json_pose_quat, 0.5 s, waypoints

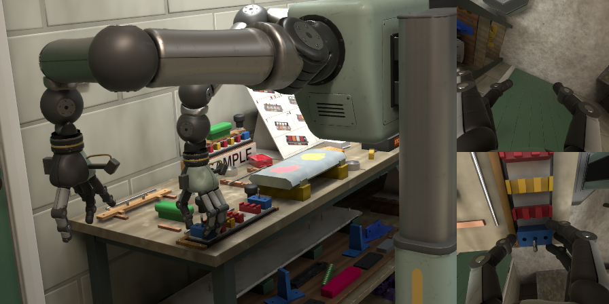R 395 143 43, -3 2 -100, -100 1 3, 64, tips 0 -38 145, 23 30 146, 0 44 147, -23 30 145. L 411 483 157, 1 -2 -100, -35 94 -2, 69, tips 0 44 145, 23 -100 131, 0 -42 147, -23 -100 131. Base. Camera -563 1248 585, 60 -76 -25, -80 -60 -6
{"right": {"position": [0.395, 0.143, 0.043], "rotation": [0.001, 0.703, -0.710, -0.018], "gripper": 0.064, "thumb": [0.000, -0.038, 0.145], "index": [0.023, 0.030, 0.146], "middle": [0.000, 0.044, 0.147], "ring": [-0.023, 0.030, 0.145]}, "left": {"position": [0.411, 0.483, 0.157], "rotation": [0.003, -0.177, 0.984, -0.010], "gripper": 0.069, "thumb": [0.000, 0.044, 0.145], "index": [0.023, -0.100, 0.131], "middle": [0.000, -0.042, 0.147], "ring": [-0.023, -0.100, 0.131]}, "base": [0.000, 0.000, 0.000]}

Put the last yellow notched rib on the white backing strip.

{"right": {"position": [0.395, 0.143, 0.062], "rotation": [0.003, 0.703, -0.711, -0.016], "gripper": 0.072, "thumb": [0.000, -0.043, 0.145], "index": [0.023, 0.041, 0.147], "middle": [0.000, 0.047, 0.147], "ring": [-0.023, 0.041, 0.146]}, "left": {"rotation": [0.003, -0.177, 0.984, -0.009], "gripper": 0.068, "index": [0.023, -0.104, 0.128], "middle": [0.000, -0.042, 0.146], "ring": [-0.023, -0.104, 0.128]}}
